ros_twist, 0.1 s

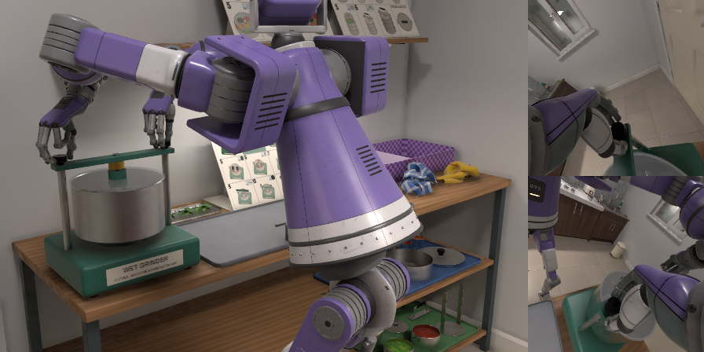R 470 -22 312, 0 0 -100, -40 92 1, 37, tips 15 21 124, 23 72 125, 6 73 126, -10 40 66. L 528 240 313, 0 0 -100, 11 -99 0, 37, tips 15 -21 124, 24 -73 125, 6 -73 125, -10 -40 66. Base. Camera -653 978 610, 60 -76 -26, -78 -62 0

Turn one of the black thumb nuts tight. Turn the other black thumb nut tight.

right_twist: {linear: {x: 0.000, y: 0.000, z: 0.000}, angular: {x: -0.02, y: -0.02, z: -0.03}}
right_gripper: {position: 0.036}
right_thumb: {thumb_x: -0.003, thumb_y: 0.011, thumb_z: -0.003}
right_index: {index_x: 0.000, index_y: 0.000, index_z: 0.000}
right_middle: {middle_x: 0.000, middle_y: -0.010, middle_z: -0.005}
right_ring: {ring_x: 0.000, ring_y: 0.000, ring_z: 0.000}
left_twist: {linear: {x: 0.000, y: 0.000, z: 0.000}, angular: {x: 0.00, y: -0.01, z: -0.03}}
left_gripper: {position: 0.037}
left_thumb: {thumb_x: 0.000, thumb_y: 0.000, thumb_z: 0.000}
left_index: {index_x: 0.000, index_y: 0.000, index_z: 0.000}
left_middle: {middle_x: 0.000, middle_y: 0.010, middle_z: 0.000}
left_ring: {ring_x: 0.000, ring_y: 0.000, ring_z: 0.000}
cmd_vel: {linear: {x: 0.000, y: 0.000}, angular: {z: 0.00}}
